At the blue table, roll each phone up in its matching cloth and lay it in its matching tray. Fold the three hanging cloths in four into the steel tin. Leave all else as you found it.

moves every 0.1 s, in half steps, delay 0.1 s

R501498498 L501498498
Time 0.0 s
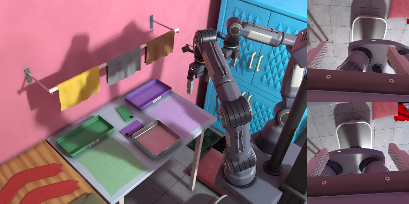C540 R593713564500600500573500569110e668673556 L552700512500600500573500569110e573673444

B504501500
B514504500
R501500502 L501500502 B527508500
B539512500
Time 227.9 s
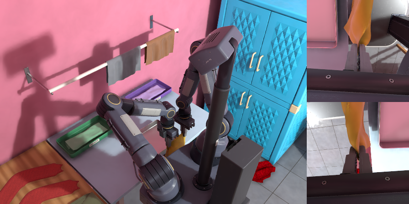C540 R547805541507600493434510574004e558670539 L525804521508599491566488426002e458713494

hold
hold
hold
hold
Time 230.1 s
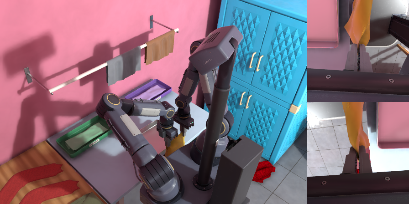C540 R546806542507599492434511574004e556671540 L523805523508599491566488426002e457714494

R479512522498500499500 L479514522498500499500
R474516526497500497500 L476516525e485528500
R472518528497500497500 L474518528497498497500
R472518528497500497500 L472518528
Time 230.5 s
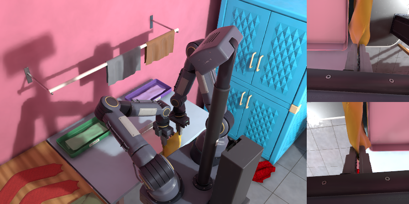C540 R540809548509599490434513574004e552675545 L518809529509599489566486427002e455719494

R472518528495500497500 L470518529497500497500
R472518528495500495500 L470518529497502497500
R471518530495500495500 L471520530495500495500
R471518530495500495500 L471518530495500495500
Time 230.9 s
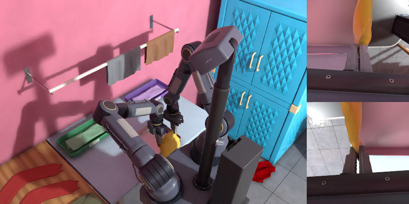C540 R534813555513598486434519573004e548681550 L512813535512598486566482427002e453724494

R471518530495500495500 L472520528495500495500
R474518526495500495500 L474520526497500497500
R475520523497500497500 L475520523497500497500e497534505
R477520523497500497500 L477520523495500495500
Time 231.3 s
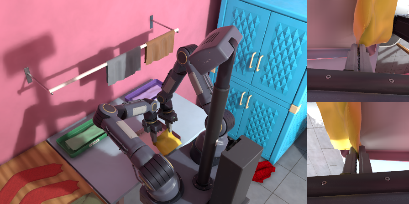C540 R528818561516597483435524572004e544688555 L506818542515597483565477428002e452730495

R477520523495500495500 L477520523495500495500
R479522522495500495500 L479520522497500497500
R481522522497500497500e476536512 L478522520497500497500
R480520520497500497500 L480522520495500497500
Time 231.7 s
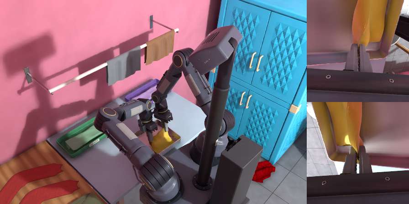C540 R523823567519596479436528571004e540696559 L501823547518596479564472428002e453737497

R480518518495500497500 L482520519495500497500
R482520517495500497500 L482518517497500497500
R484520517497500495500 L484518517497500497500
R484518517497500495500 L483518515497500497500
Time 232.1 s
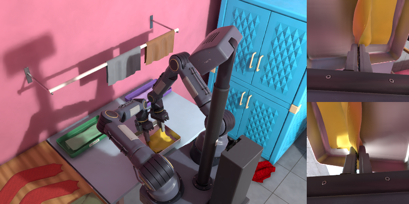C540 R519828571522595476437533570004e536703562 L497827551521595476563468429002e455742499

R485516514497500497500 L485518514497500497500
R487516514497500497500 L485518514495500497500
R487516512497500497500 L487516512495500497500
R490514509498500499500 L490512509
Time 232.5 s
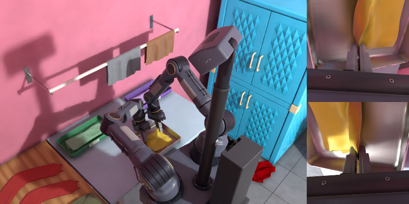C540 R516832574525593474438536569004e533710564 L493831555524593473562464431002e459747501

R493508506498500499500 L493508506499500498500
R497504503 L496506501
L498502501
hold
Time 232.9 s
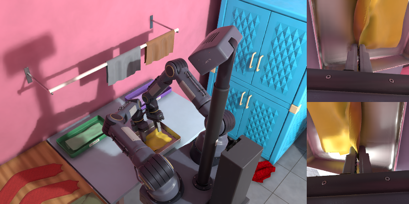C540 R515833575525593472438538569004e533712565 L492833556525593472562463431002e460749502

hold
hold
R500500500500500500509 L499498496500498500510
R500500500500500500510
R498498501500500500507 L501498498
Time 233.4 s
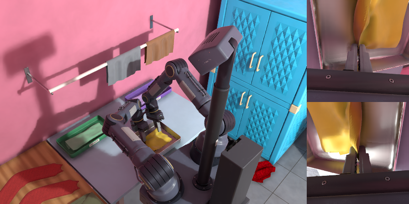C540 R515833576525593472438538569004e533713565 L492833556525593472563463431006e459749502

R498496501500498500512 L502496499499500498509
R497496503502498501500 L499496502500500500500
R495496505505500503500 L495496503503500503500
R490496509508502508500 L490496509508500506500
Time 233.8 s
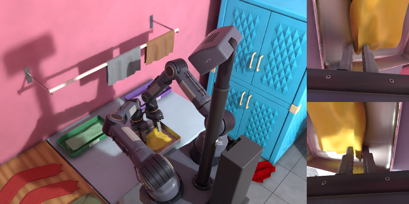C540 R514832577525593473437536569016e533712564 L492832557524593473563464431015e460748502

R485494512511502511500 L485494512513500509500
R487484512514500513500 L487486512514500513500
R490476509516500512505 L488476509514500515505e488476493
R495466505516500512500e502480493 L493466504516500512500e482468488
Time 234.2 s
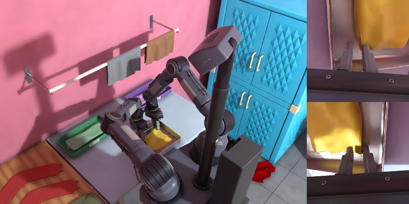C540 R511830579516597483435524572021e535706563 L489830559516597482565476428015e458744501

R499460504514500513506e518452483 L493458498516500512512
R505448503514500515500 L494450491514500513500
R507444504514500513503 L493446489513498511500
R507450502511498510500 L491450490511498510500
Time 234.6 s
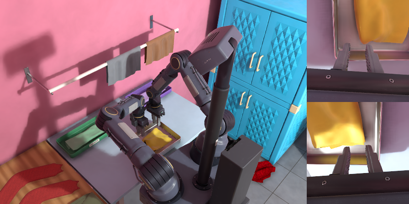C540 R511820581506600493433509574030e540695559 L487820559507599493567490427027e453732497

R504464501508498506500 L494464491506500507500
R502480501 L497480495503500503500
L499494498501500502503
L499498498500500500500
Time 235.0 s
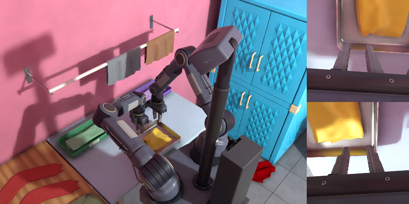C540 R512815581503600496433505574030e543690556 L486815558503600496568495427027e452727495

hold
hold
hold
hold
B504500500
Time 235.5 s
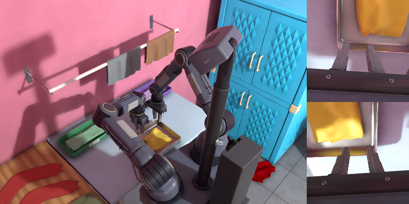C540 R512815581504600496433505574030e543690557 L486815558504600496568494427030e452727495

B514500500
B525500500
B527500500
L500500500 B518500500
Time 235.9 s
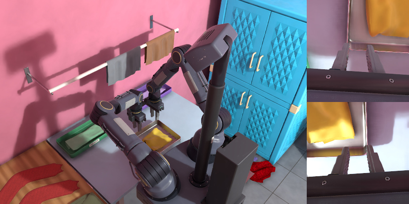C540 R505815588504600496433505574030e537691563 L480815565504600496568494427030e446727501

hold
hold
hold
hold
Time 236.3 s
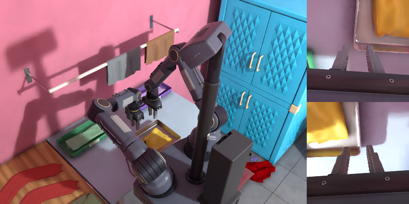C540 R505815588503600496433505574030e536690564 L480814565504600496568495427030e445727502

hold
hold
hold
R501488498 L499488498
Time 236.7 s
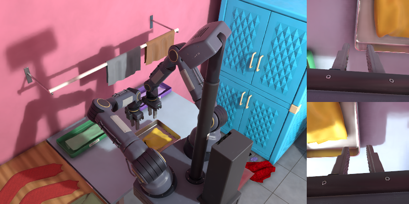C540 R505815589504600496433505574030e536690564 L480815565504600496568494427030e445727502

R500476500502500501503 L497476497502500501503
R501454502505498505500 L497454495505498505500
R501432504506498507505 L495434495506498507505
R503418503508498506500 L493418496508498506500
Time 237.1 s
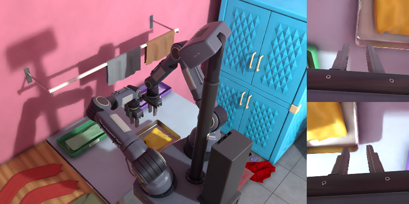C540 R505806589501600499432501573033e541684561 L478806565501600499568498427035e445720500

R502408506508498508505 L491408496508498508500e497446472
R500404506508498508500 L490404494508498508500e499446471
R498402509508498508503 L491402496508498508505e503446472
R498404509508498506500 L491404496508498508500e505448472
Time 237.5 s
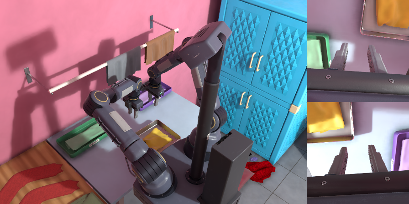C540 R505785591494600506431492572041e553673552 L476785564495600506570508429040e445707493

R498406509508498506503 L491406496508498508503e507452473
R498404509508498508500 L489406497508498508500
R498404509508498508500 L489404499508500508500
R496404509508498508500 L491404498508500508500
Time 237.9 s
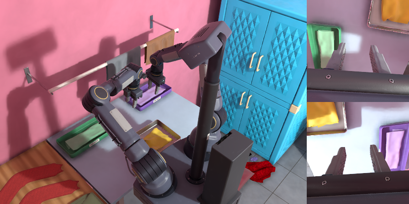C540 R504764594489599512431484570044e564666545 L474764564489599512569516430043e447696487

R496404509508500506500 L489404499508500506500
R496398509508500508500 L487398499508500508500e515468477
R496398509508500508503 L485398498509500510503e516470481
R493392514511500510500 L484392500509498510500e520468482
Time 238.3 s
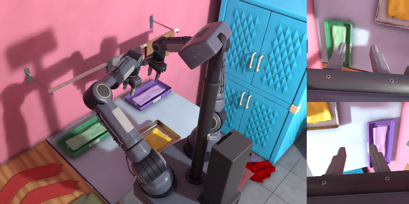C540 R504743596483597518432475569044e573663539 L471743564483597518568525431043e451688481

R493392514511500510500 L483392505508500508500e524470488
R491402515508500506500 L481402507508500508500e523478494
R488410518505500505500 L480410510508500506500e521484501
R482428519505500503500 L479428514505500505500
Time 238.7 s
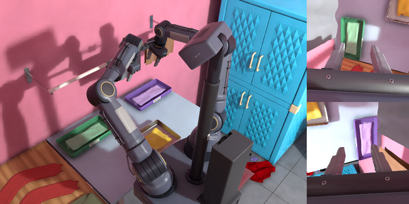C540 R502721600477594524433467567047e576663537 L467721566478594524567533433046e455683480

R477442523 L475442523
R466456534501500502500 L464456536
R453462548 L453460548
R450470553 L449468551
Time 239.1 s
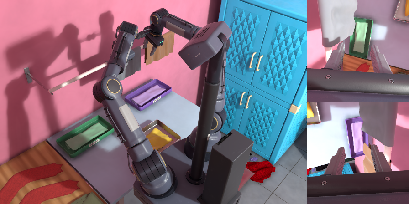C540 R494710608476594525434466567047e566665542 L459710574477594525567534433046e462684488

R453476548 L453476548
R464484536 L464488536
R475498523 L476500525
R485516514 L483514515
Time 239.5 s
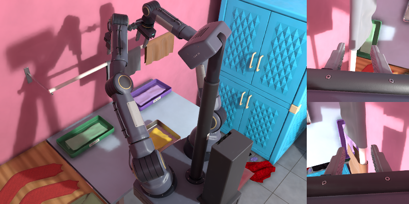C540 R486707617476594524434466567047e554670548 L451708583477594525567534433046e471690500

R490532509 L489532507
R491536504502500499500 L491538504
R493530504 L493532504
R497524503 L497524503
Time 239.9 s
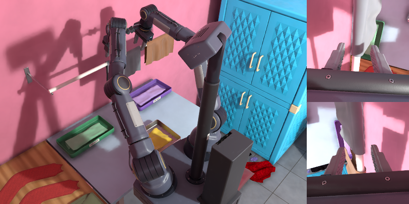C540 R484715619476594525434466566047e553671550 L449715585477594525566534434046e467692499

R497518503 L496518501
R498510501 L498510499
R499504498 L498506499
R499502498
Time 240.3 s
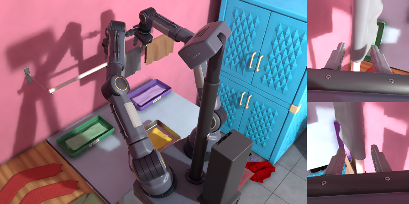C540 R483718620476594525434466566047e553671550 L448718586477594525566534434046e465693498

hold
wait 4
R500496494 L501500496
hold
L501498496
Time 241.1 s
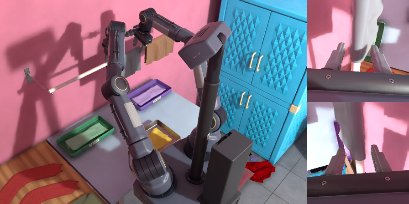C540 R483718620476594525434466566047e553671550 L448718586477594525566534434046e465693498

L501498496
hold
hold
R499502498 L499502498
R498506501 L499504498
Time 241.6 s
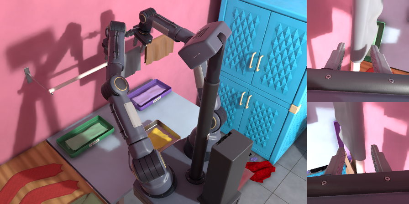C540 R483718620476594525434466566047e553671550 L448718586477594525566534434046e465693498

R496508501 L498506499
R496508501 L498506499
R498504501 L499504498
L499502498
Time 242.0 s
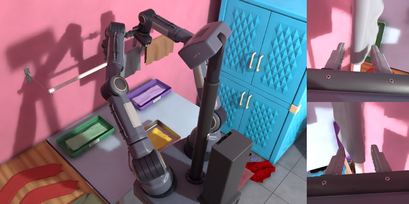C540 R482720621476594525434466566047e552672551 L448719586477594525567534434046e464693498

hold
R501498496
R501498496500500500497 L501498496500500500497
hold
hold
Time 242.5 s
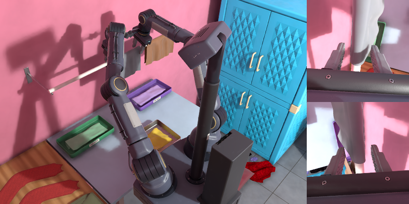C540 R482720621476594525434466566047e552672551 L448720586477594525566534434046e464693498

hold
R499498498500500500497
L501498498500500500497
R501500496500500500497
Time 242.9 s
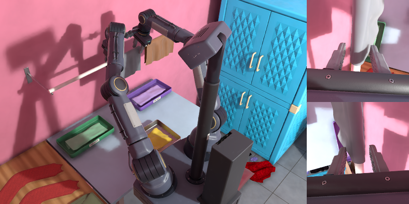C540 R482720621476594525434466567041e552672551 L448720586477594525566534434040e465693499

L501498496500500500497
R501496498500500500497
L501498496500500500497
R499498498500500500497
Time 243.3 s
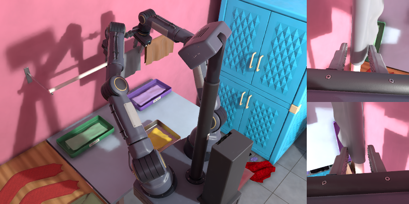C540 R482720621477594524434466567035e552672551 L448720586477594525566534433034e465693499

L501500498500500500497
R501498496502500499497
L499498496502500499497
R501498496501500502497
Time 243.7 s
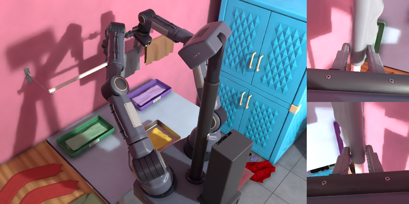C540 R482720621477594525433466566029e552672551 L448720586477594525566534433028e465693499

L501498496500500500497
R501500498500500500497
L501500498500500500497
R501498498500500500497
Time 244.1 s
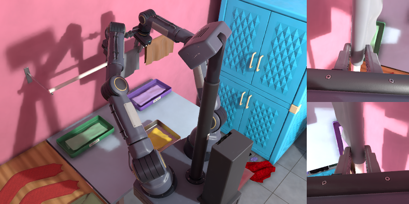C540 R482720621476594525434465566023e552672551 L448720586477594525567534433022e465693499

L501498496500500500497
hold
L501500496500500500497
hold
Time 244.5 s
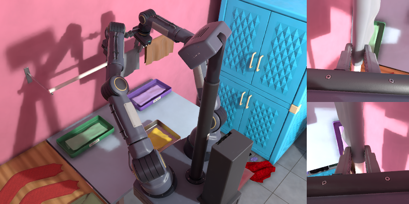C540 R482720621476594525434465566022e552672551 L448720586477594525566534433020e465693499

hold
hold
hold
hold
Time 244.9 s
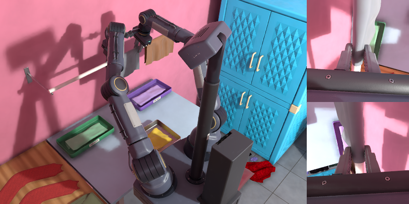C540 R482720621476594525434465566022e552672551 L448720586477594525566534434020e465693499

hold
hold
L501498496
R501496496 L501496496
R501494496 L501494496
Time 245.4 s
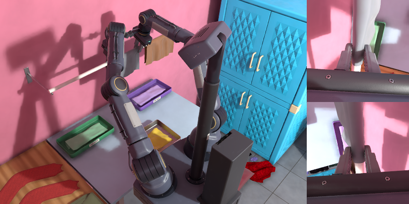C540 R482720621476594525434465566022e552672551 L448720586477594525567534433020e465693499

R501494496
R501494496 L503492495
R503492495500500500497 L502490493
L502490493
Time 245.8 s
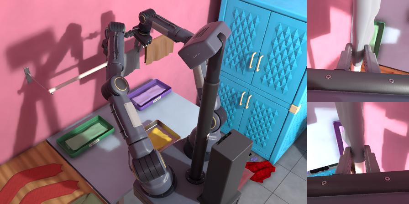C540 R482719621476594525434466566021e552672551 L448719586477594525567534433020e465693499

R503494495 L502492493
R502494493 L503492495
R502492493 L503492495
hold
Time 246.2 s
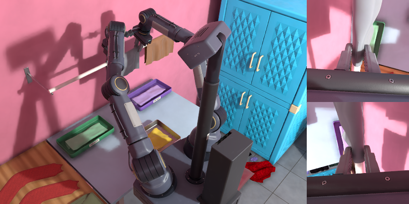C540 R482718620476594525434466566021e552672551 L448718586477594525567534433020e466693499

hold
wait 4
R503494495500500500490 L500494494501500502490
R503494495500500500490 L500494494501500502490
R503494495500500500490 L500494494500500500490
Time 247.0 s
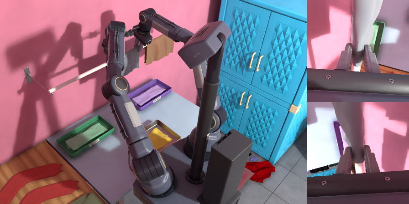C540 R482718620476594525434466566021e552672550 L448718586477594525566534433020e466693499

hold
R503494495 L502492493
R503492495
R502490493 L502490493
hold
